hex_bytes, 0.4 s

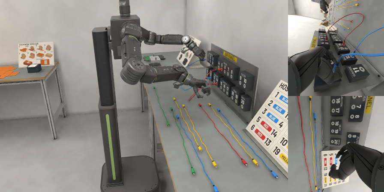R 300 512 1191, 37 68 -64, 89 -7 44, 13, tips 14 21 91, 14 57 92, 6 37 62, -8 34 55, -17 33 50. L 418 477 1796, 63 78 1, -9 7 99, 4, tips 14 -26 90, 16 -47 92, 6 -38 54, -9 -36 48, -18 -35 44. Base. Camera 687, -2 38 92, 100 5 0

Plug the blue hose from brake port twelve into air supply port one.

800800800800800800D5580080080080080080080080080080080080080080080079981184F7FA8D37F6FFF800800800800800800800800800800800800800800800800800800
